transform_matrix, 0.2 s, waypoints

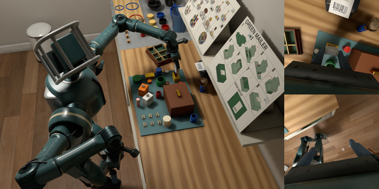R 259 -373 1119, 0 0 -100, 0 -100 0, 110. L 528 409 980, 21 6 -98, 27 -96 0, 43. Base. Camera 430 -1031 2242, -6 68 -73, 100 4 -4
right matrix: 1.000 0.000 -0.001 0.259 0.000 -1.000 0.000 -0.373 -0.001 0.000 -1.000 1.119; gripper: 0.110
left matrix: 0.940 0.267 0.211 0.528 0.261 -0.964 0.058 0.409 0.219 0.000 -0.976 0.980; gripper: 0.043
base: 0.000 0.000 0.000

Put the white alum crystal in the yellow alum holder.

right matrix: 1.000 0.000 0.000 0.259 0.000 -1.000 0.000 -0.373 0.000 0.000 -1.000 1.119
left matrix: 0.957 0.196 0.216 0.527 0.191 -0.981 0.043 0.405 0.220 0.000 -0.975 0.966; gripper: 0.034
